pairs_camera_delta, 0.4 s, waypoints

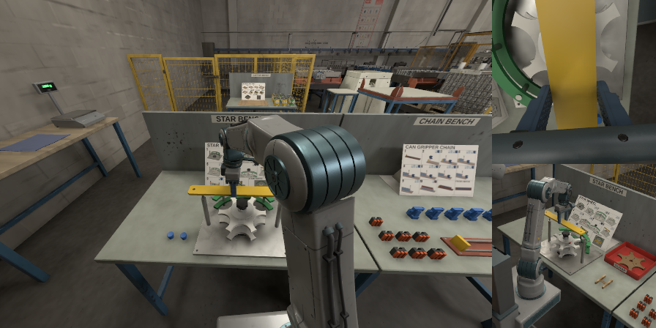R -46 100 652, 0 83 56, -3 55 -83, 49. Base. Camera 688, 0 -83 -56

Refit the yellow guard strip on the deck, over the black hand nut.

position x=+28 y=+15 z=+20 rotation rx=+0.0 ry=+0.1 rz=+0.2 grip=-12 | base forward=+0 left=+0 turn_left=+0.0
